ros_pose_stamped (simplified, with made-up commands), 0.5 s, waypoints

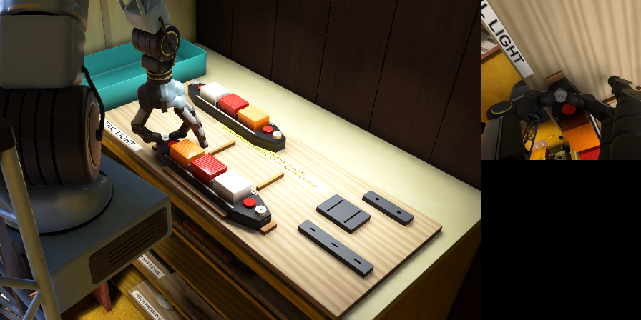R 525 283 58, 3 -2 -100, 80 -59 3, 17, tips 0 -21 157, 30 95 176, 0 19 160, -30 95 176. Base. Camera -221 -559 827, 63 50 -60, 64 -76 4
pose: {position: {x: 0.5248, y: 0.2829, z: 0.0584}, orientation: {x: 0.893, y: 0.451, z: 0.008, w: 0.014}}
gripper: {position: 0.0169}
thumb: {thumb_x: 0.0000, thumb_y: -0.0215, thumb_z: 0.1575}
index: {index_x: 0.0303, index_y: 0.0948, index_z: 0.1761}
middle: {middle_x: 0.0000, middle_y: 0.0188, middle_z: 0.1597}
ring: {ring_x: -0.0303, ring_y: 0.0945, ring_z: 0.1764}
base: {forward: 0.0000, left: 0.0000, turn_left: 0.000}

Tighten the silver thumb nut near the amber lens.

pose: {position: {x: 0.5250, y: 0.2834, z: 0.0602}, orientation: {x: 0.893, y: 0.449, z: 0.008, w: 0.014}}
gripper: {position: 0.0363}
thumb: {thumb_x: 0.0000, thumb_y: -0.0322, thumb_z: 0.1574}
index: {index_x: 0.0303, index_y: 0.1108, index_z: 0.1671}
middle: {middle_x: 0.0000, middle_y: 0.0300, middle_z: 0.1592}
ring: {ring_x: -0.0303, ring_y: 0.1119, ring_z: 0.1672}
